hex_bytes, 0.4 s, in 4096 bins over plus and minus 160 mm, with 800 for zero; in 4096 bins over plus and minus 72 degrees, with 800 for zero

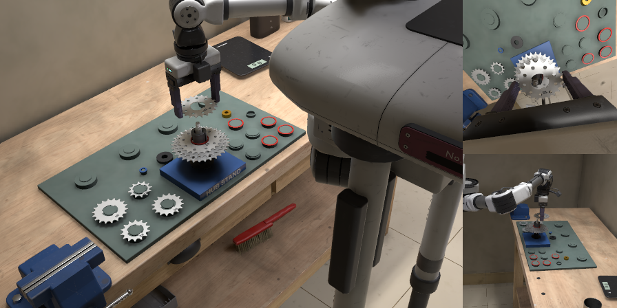R -112 652 1016, 0 100 0, 81 0 58, 87. Base. Camera 840, -3 62 79, 100 6 0

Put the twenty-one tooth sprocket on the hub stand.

727760975800800800616800800800
